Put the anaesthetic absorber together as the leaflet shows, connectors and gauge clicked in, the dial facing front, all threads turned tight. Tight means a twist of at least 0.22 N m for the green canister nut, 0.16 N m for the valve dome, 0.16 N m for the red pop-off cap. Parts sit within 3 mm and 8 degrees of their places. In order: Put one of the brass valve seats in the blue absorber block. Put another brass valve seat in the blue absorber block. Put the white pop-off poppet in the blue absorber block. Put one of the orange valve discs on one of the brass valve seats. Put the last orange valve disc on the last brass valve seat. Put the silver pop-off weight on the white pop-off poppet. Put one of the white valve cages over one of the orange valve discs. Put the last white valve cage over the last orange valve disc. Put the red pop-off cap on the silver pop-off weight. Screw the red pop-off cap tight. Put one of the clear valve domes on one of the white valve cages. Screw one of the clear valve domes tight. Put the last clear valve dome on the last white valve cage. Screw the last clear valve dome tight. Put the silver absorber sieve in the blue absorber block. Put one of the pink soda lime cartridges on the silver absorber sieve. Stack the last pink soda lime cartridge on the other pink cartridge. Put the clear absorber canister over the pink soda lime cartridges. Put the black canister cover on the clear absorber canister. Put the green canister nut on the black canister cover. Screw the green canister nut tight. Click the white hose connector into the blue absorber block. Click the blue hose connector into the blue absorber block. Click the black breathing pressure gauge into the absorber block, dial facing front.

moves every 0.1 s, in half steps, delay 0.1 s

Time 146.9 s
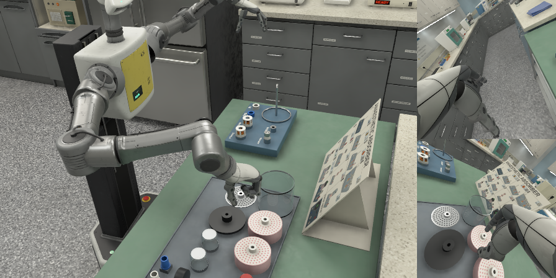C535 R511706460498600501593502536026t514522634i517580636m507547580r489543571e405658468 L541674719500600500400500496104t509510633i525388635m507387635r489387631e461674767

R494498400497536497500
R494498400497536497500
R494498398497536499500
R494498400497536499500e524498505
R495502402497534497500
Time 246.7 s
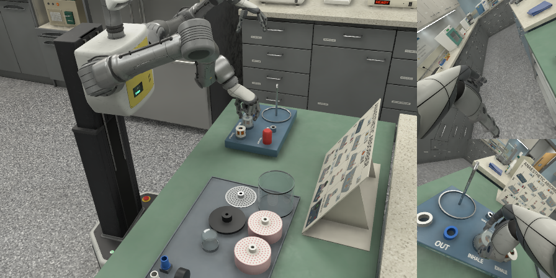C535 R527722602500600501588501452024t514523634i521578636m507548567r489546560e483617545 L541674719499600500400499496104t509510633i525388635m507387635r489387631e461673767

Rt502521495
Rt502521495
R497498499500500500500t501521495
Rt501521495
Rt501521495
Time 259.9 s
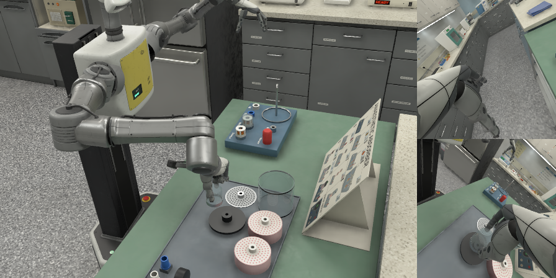C535 R493703480500600499525501597027t514521634i517580635m507548569r489545561e407641470 L541674719499600500400499496104t509510633i525388635m507387635r489387631e461674767

R522494608500464500500t501512498m500501499
R523496610500464500500t501512498
R524498607503466501500t501512498
R523498605503466501500t501512498
R523500605502464499500e577508523
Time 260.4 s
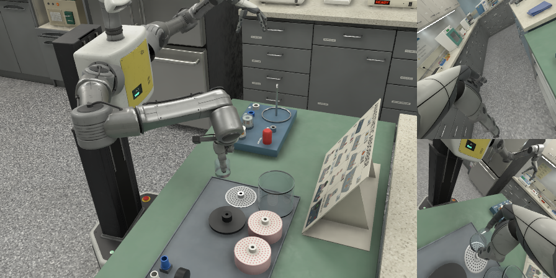C535 R500702510500600499491501600027t514521634i517580635m507549568r489547560e423642473 L541674719499600500400499496104t509510633i525388635m507387635r489387631e461674767

R522498608502464499500e582504530
R521498606500464500500e585508536
R521498606500464500500e587514541
R523498605502466499500e588512547
R523498605502466499500e589510556
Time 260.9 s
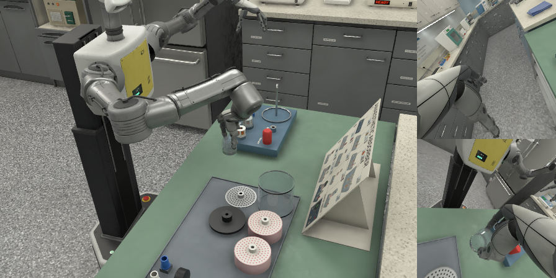C535 R507702539500600499458501591027t514521634i517580635m507549568r489547560e446644483 L541674719499600500400499496104t509510633i525388635m507387635r489387631e461674767

R523500605502464499500e591510565
R522500603502464499500e587510572
R521504600502466499500e580510575
R519506594500468500500
R516508584500472500500
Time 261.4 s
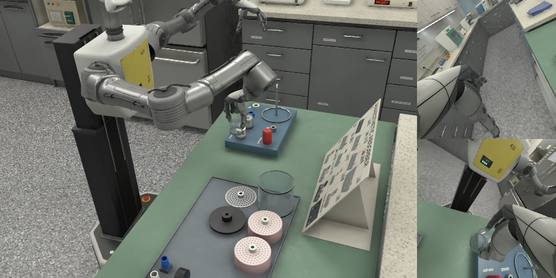C535 R514703568499600500430500571027t514521634i517580635m507549568r489547560e469646503 L541674719499600500400499496104t509510633i525388635m507387635r489387631e461674767

R515510570501478497500
R510518550501482497500
R504524529501488497500
R498520512502494499500e512512517
Re506502508
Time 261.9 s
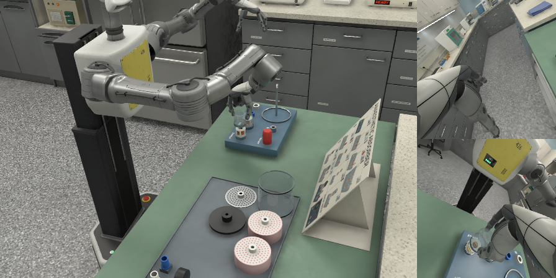C535 R518708583500600500419500558027t514521634i517580635m507549568r489547560e477651514 L541674719499600500400499496104t509510633i525388635m507387635r489387631e461674767

R497500499
R497498499499500498500
hold
hold
hold
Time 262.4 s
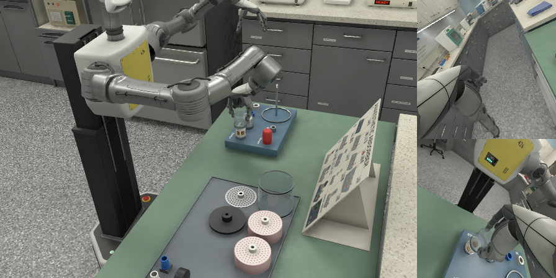C535 R518709583500600500418500558027t514521634i517580635m507549568r489547560e477650514 L541674719499600500400499496104t509510633i525388635m507387635r489387631e461674767

R497498497
R496498495
hold
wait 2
R499502498
R498504496
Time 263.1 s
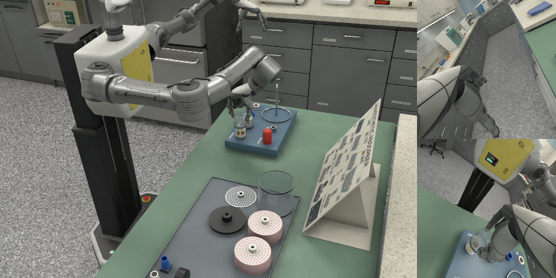C535 R518709582500600500418500558027t514521634i517580635m507549568r489547560e477650514 L541674719499600500400499496104t509510633i525388635m507387635r489387631e461674767

R498508496
R497508497
R497508499
R497508499
R497510499
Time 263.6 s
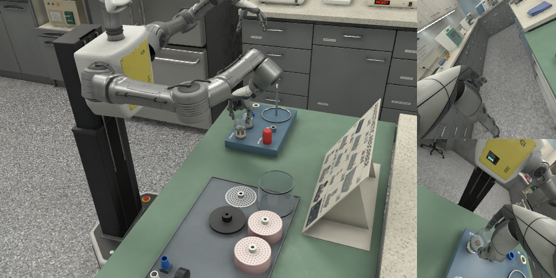C535 R518711582500600500418500558027t514521634i517580635m507549568r489547560e477652513 L541674719499600500400499496104t509510633i525388635m507387635r489387631e461674767

R497510499
R497510499
R497510499
R497508497
R497508497
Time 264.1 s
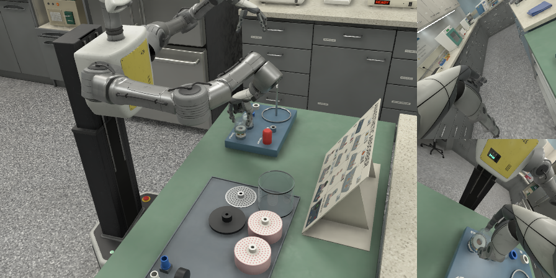C535 R518715582500600500418500558027t514521634i517580635m507549568r489547560e477654513 L541674719499600500400499496104t509510633i525388635m507387635r489387631e461674767

R497510499
R496510500
R496508500
R497508499
R497510499
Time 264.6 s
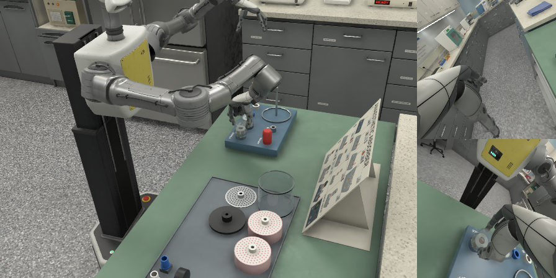C535 R518717582500600500418500558027t514521634i517580635m507549568r489547560e477656513 L541674719499600500400499496104t509510633i525388635m507387635r489387631e461674767

R497510499
R497510499e504502505
R497510499
R497506499
hold
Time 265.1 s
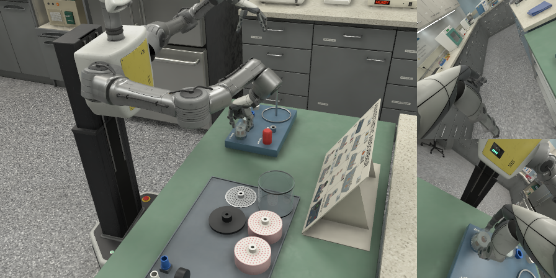C535 R518720582500600500418500558027t514521634i517580635m507549568r489547560e478657514 L541674719499600500400499496104t509510633i525388635m507387635r489387631e461674767

hold
R497502499500546500500
R497502499500590500500e456494434
R496500495502606499500
R497502497502606499500e442470431
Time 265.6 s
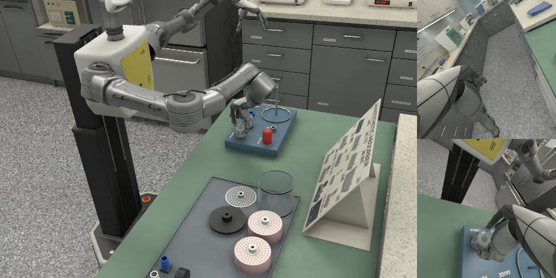C535 R518721582500600499459501591027t514521634i517580635m507549568r489547560e470655502 L541674719499600500400499496104t509510633i525388635m507387635r489387631e461674767

R498502496502602499500
R499502498502594499500e456434462
R497502497502586499500
R497500497502576499500e478450490
R495502498504568498500
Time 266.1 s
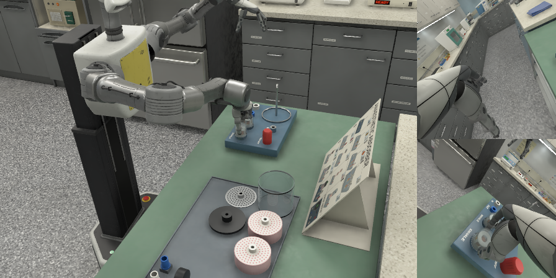C535 R518721582499600499541502591027t514521634i517579635m507549568r489547560e459639494 L541674719499600500400499496104t509510633i525388635m507387635r489387631e461674767

R493502499502570499500
R495502498502584499500
R496502500501596497500
R496502500499604498500e531564522
R498502501499608498500
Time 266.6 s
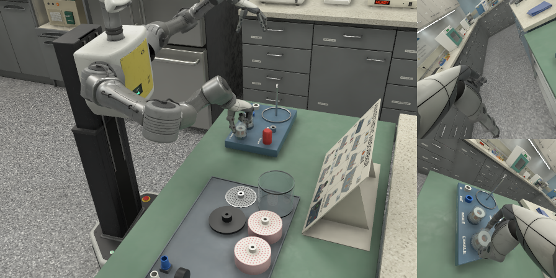C535 R518721582499600500595501532027t514522634i517580635m507549568r489547560e460655492 L541674719499600500400499496104t509510633i525388635m507387635r489387631e461674767

R498502501499608498500e565530566
R498502501500608500500
R498502501498608501500e571508589
R498500501496594502500e564468590 Le502496499
R498500501496554500500
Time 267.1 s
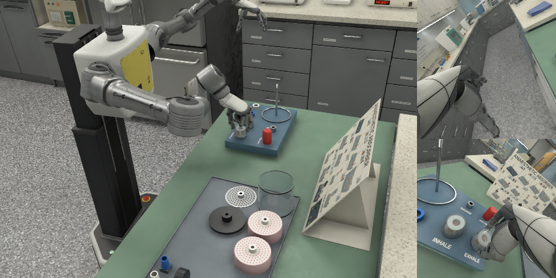C535 R518721582500600502580501440027t514521634i517580635m507549568r489547560e476657511 L541674719499600500400499496104t509510633i525388635m507387635r489387631e461674767

R497500499
Re508492508
hold
hold
hold
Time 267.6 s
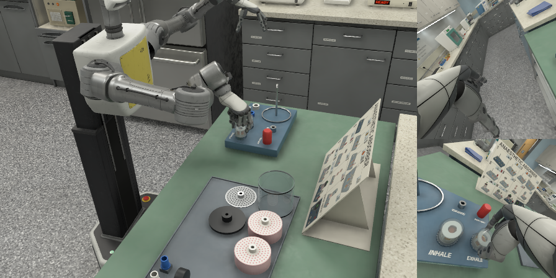C535 R518721582501600500575500434027t514521634i517580635m507549568r489547560e478655514 L541674719499600500400499496104t509510633i525388635m507387635r489387631e461674767

R497498499
hold
Rt503512498i500489498
hold
hold
R497500499t502506499i501494499e503492501
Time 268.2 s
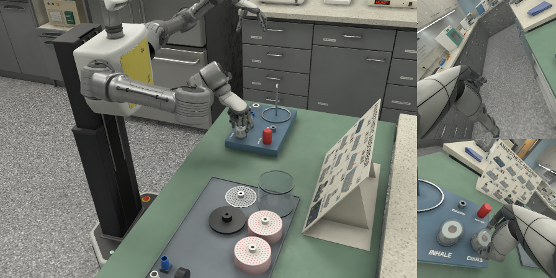C535 R518721582501600500575500434027t514521634i516580635m507549568r489547560e478655514 L541674719499600500400499496104t509510633i525388635m507387635r489387631e461674767

R497502499500498500500t500500501i501500500e503484501
R497502499500496500500t500499500i501500500
R497500499500490500500i500501500
R497500499500458500500t500499499
R497498497500422500500t500499500i500501500e458484437
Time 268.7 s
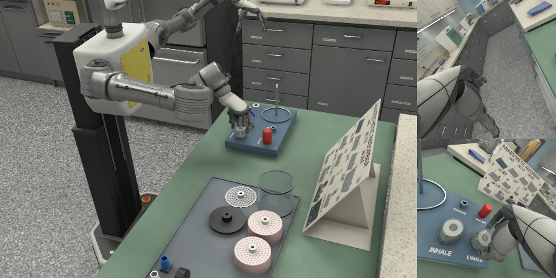C535 R518721582500600500584500446030t513519634i516582635m507549568r489547560e476652511 L541674719499600499400499496104t509510633i525388635m507387635r489387631e461674767

R496498495502404499500t500498500i501501500
R497496497502402499500
R497498497502402499500i500501500m500499503r500499503e440480436
R497498499502402499500m500499505r500498504
R497496499504402500500
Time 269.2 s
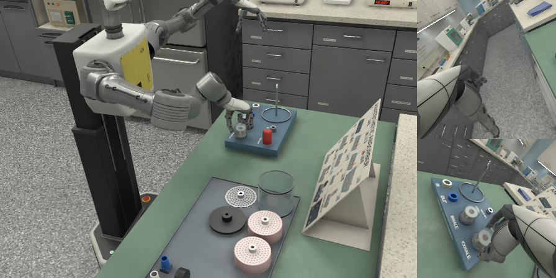C535 R518721582499600498594501534032t513518634i517583635m507548570r489546563e461646494 L541674719499600500400499496104t509510633i525388635m507387635r489387631e461674767

R498496496504408500500m500500504r500499503e476432491
R498496496504434498500m500500503r500499503
R499494498504460498500m500499503r500499503
R499496498503472501500m500499504r500499504
R499498498501474502500m500500504r500499504
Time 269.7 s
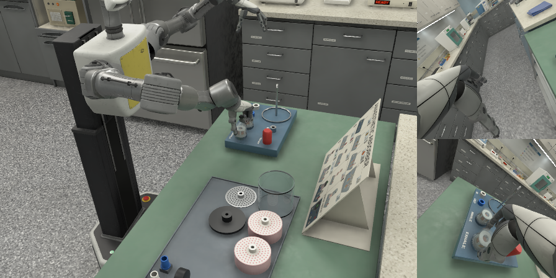C535 R518721582500600500561500579032t513517634i517584635m507547576r489544567e459631496 L541674719499600500400499496104t509510633i525388635m507387635r489387631e461674767

R497498499500474500500m500500504
R497498499500476500500r500500502
R497498497500476500500e522428562
R501498497499470498500e516480528
R500498500499462498500
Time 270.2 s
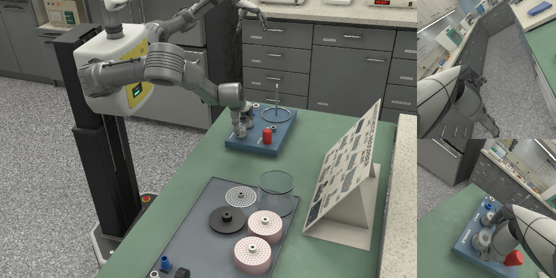C535 R519721582501600500539500592032t513517634i517584635m507547580r489544571e463618506 L541674719499600500400499496104t509510633i525388635m507387635r489387631e461674767

R493500499499454503500
R494498496499450503500
R495498498500440500500e520578496
R496498502500420500500
R496498502499406503500e548572540
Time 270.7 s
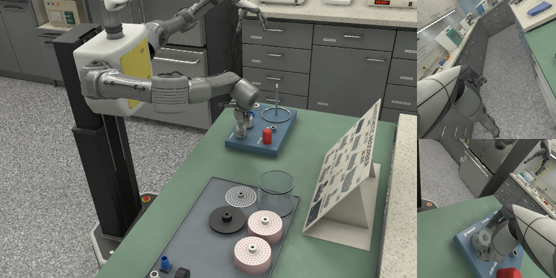C535 R518721582501600500484500599032t513517634i517584635m507547580r489544571e467641501 L541674719500600500400500496104t509510633i525388635m507387635r489387631e461674767

R497500499499404503500e557548563
R499500498498402501500
R497498499498402501500
R497500497498424501500e541516565
R497500497496464502500
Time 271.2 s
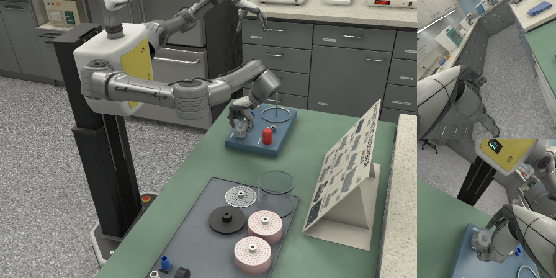C535 R518721582500600502415499552032t513517634i517584635m507547580r489544571e479649516 L541674719499600500400499496104t509510633i525388635m507387635r489387631e461674767

hold
hold
hold
Rt500503500i499497500
Rt501504500i500496500
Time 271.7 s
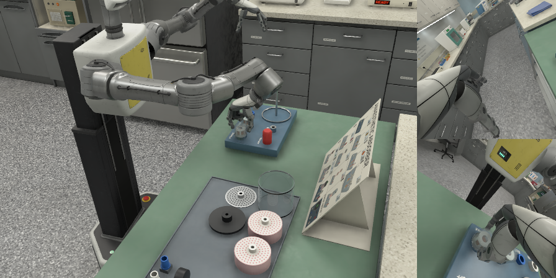C535 R518721582499600500413499549031t513518634i517583635m507547580r489544571e480649518 L541674719499600500400499496104t509510633i525388635m507387635r489387631e461674767

Rt501504500i500496500
Rt500501500i500499500
Rt500505499i500495499m500500499r500500499
Rt501509499i501491499m500500497r500500497
Rt500511498i501489498m500500496
Rt500511499r500500497
R497498499500520500500t500512498i501488498m500500497r500500497
R497498499499560498500t500512498m500500497r500500497
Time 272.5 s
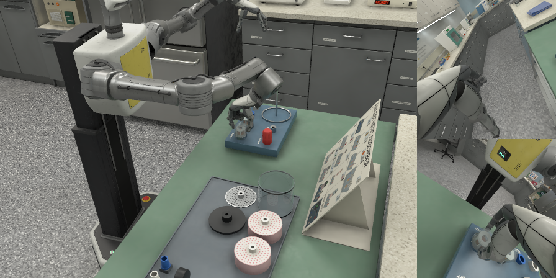C535 R518721582499600500414500551027t514520634i516580635m507547576r489544567e479649517 L541674719499600500400499496104t509510633i525388635m507387635r489387631e461674767

R497498497501590497500t500512498m500500497r500500497e459484435
R497498497502598499500t500511498m500500497r500501497
R498498496502598499500t500511498m500500497r500501497e451464441
R498498496502598499500t500511498m500500497r500501497
R497498497502586499500t500511498m500500497r500501498e462434473
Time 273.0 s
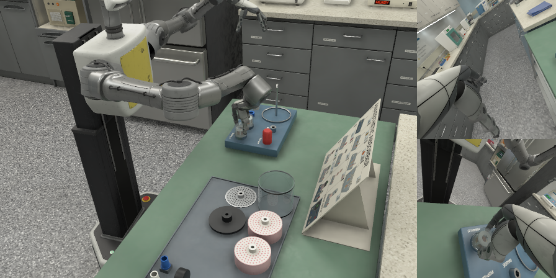C535 R518721582499600499480501598027t514521634i516581635m507547571r489545563e466640501 L541674719499600500400499496104t509510633i525388635m507387635r489387631e461674767

R497498497502566499500t500511498m500501498
R497498499501550497500t500511498m500501498r500502499
R497498499501546497500t500511498m500502499e497416534
R497498499501542497500t500512498e502406549
R495498498500534500500t500511498e497468512
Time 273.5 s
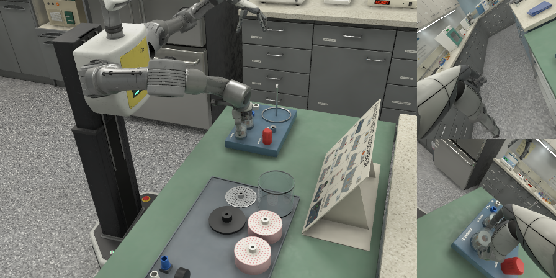C535 R518721582499600500536500593028t514521634i516580635m507549568r489547560e463618506 L541674719499600500400499496104t509510633i525388635m507387635r489387631e461674767

R495498498500530500500t500512498
R497498497502530499500t500512498
R497498497502528499500t500512498
R496498500499528498500t500511498
R497498499499528498500t500511498
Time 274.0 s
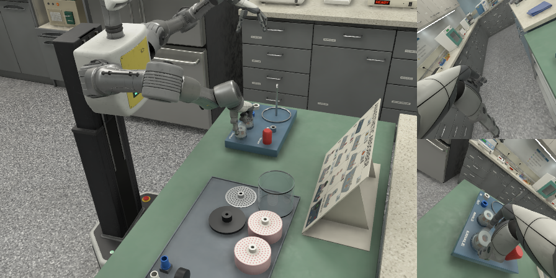C535 R518721582499600500560501580028t514521634i516581635m507549568r489547560e459631496 L541674719499600500400499496104t509510633i525388635m507387635r489387631e461674767

R497498499502532499500t500511498
R497498497500558500500t500511498e501562487
R497498497500586500500t500512498
R497498499499598498500t500511498e532560523
R497498499499598498500t500511498
